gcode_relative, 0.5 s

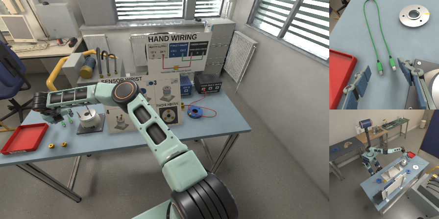R 714 408 70, 56 17 -81, 27 -96 -1, 69. Base. Camera -5 102 666, 65 -28 -70, -40 -92 0

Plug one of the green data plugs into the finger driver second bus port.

G91 G1 X6.1 Y0.8 Z-9.7 A0.0 B0.2 C-0.1 S69.5
